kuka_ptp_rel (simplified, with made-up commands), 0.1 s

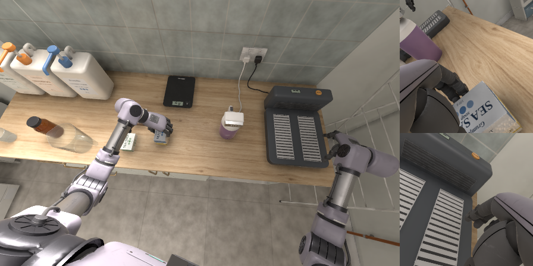R joints 22 23 85 23 -71 -2, 592 -425 140, 0 0 -100, 100 0 0, 96, tips 15 -12 123, 26 105 124, 5 106 125, -16 106 122, -40 102 103. L joints 4 26 100 62 -91 -70, 419 306 58, 0 0 -100, -20 98 0, 55, tips 15 -9 125, 23 -80 126, 5 -79 126, -13 -77 122, -34 -74 109. Torso joints 710. Base. Camera 212 20 817, 34 13 -93, 36 -93 0

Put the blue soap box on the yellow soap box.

L: PTP_REL {A1 0.02, A2 0.30, A3 0.66, A4 0.32, A5 -0.27, A6 0.62}
L: GRIP(55.7)
